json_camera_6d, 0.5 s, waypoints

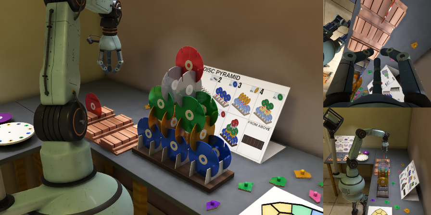R -216 -157 1492, -5 92 39, 72 -24 65, 19, tips 0 -17 146, 15 9 147, -15 9 146. Base. Camera 687, 1 -92 -38
{"arm": {"position": [-0.216, -0.157, 1.492], "rotation": [-0.687, -0.317, 0.653, 0.724, -0.236, 0.648], "gripper": 0.019, "thumb": [0.000, -0.017, 0.146], "index": [0.015, 0.009, 0.147], "middle": [-0.015, 0.009, 0.146]}, "base": [0.000, 0.000, 0.000]}

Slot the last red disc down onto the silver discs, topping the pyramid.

{"arm": {"position": [-0.309, -0.088, 1.609], "rotation": [-0.692, -0.319, 0.648, 0.721, -0.251, 0.646], "gripper": 0.019, "thumb": [0.000, -0.017, 0.147], "index": [0.015, 0.009, 0.147], "middle": [-0.015, 0.009, 0.147]}, "base": [0.000, 0.000, 0.000]}
